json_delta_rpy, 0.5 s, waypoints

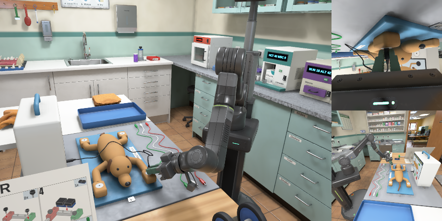R 655 -161 60, -4 -87 -50, 100 -4 0, 11. Base. Camera 1307 224 583, -83 -42 -35, -46 89 2

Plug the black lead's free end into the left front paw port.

{"arm": {"position": {"x": 0.2, "y": 0.3, "z": 1.1}, "rotation": {"roll": 0.2, "pitch": 0.1, "yaw": 0.0}, "grip": 0.24}, "base": {"forward": 0.1, "left": 0.0, "turn_left": 0.0}}
